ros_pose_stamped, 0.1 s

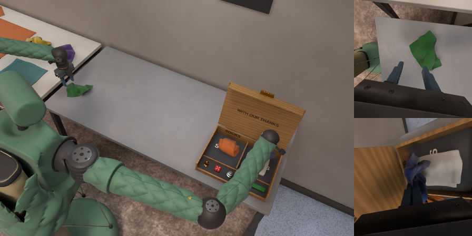R 677 -919 929, 43 -2 -90, -90 5 -43, 2. L 606 309 937, 0 0 -100, 98 -18 0, 49. Base. Camera -353 -814 2258, 58 23 -78, 42 -91 4
right_pose: {position: {x: 0.6769, y: -0.9190, z: 0.9291}, orientation: {x: -0.670, y: 0.708, z: -0.160, w: 0.152}}
right_gripper: {position: 0.0025}
left_pose: {position: {x: 0.6058, y: 0.3090, z: 0.9372}, orientation: {x: 0.768, y: 0.641, z: -0.002, w: 0.000}}
left_gripper: {position: 0.0491}
base: {forward: 0.0000, left: 0.0000, turn_left: 0.000}

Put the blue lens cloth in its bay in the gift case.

right_pose: {position: {x: 0.6596, y: -0.9188, z: 0.9243}, orientation: {x: -0.669, y: 0.708, z: -0.163, w: 0.159}}
right_gripper: {position: 0.0000}
left_pose: {position: {x: 0.6061, y: 0.3091, z: 0.9369}, orientation: {x: 0.768, y: 0.641, z: -0.003, w: 0.001}}
